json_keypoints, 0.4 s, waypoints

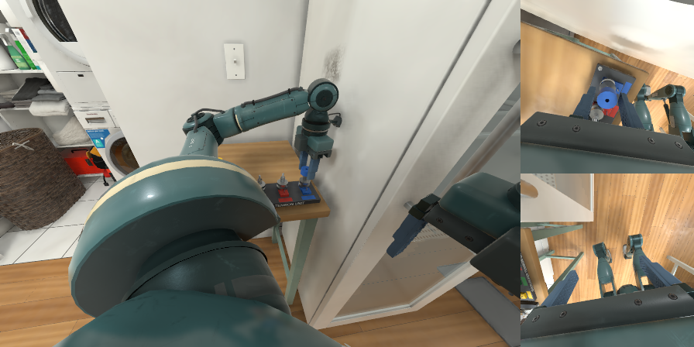R 283 56 167, 0 0 -100, 0 -100 0, 110. L 371 401 82, 0 0 -100, -16 -99 0, 42. Base. Head 65 36. Camera 67 79 378, 34 73 -59, 90 -43 0
{"right": {"points": [282.8, 56.3, 287.0, 282.8, 121.3, 167.0, 282.7, -8.7, 167.1]}, "left": {"points": [371.4, 401.0, 202.0, 365.9, 370.9, 81.9, 376.1, 431.9, 82.1]}, "base": [0.0, 0.0, 0.000], "head": [1.130, 0.630]}

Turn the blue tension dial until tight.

{"right": {"points": [282.8, 56.3, 287.1, 282.7, 121.3, 167.1, 282.7, -8.7, 167.2]}, "left": {"points": [370.5, 401.6, 202.0, 392.1, 379.0, 82.1, 349.8, 424.0, 81.9]}, "base": [-0.2, 0.1, 0.000], "head": [1.129, 0.630]}
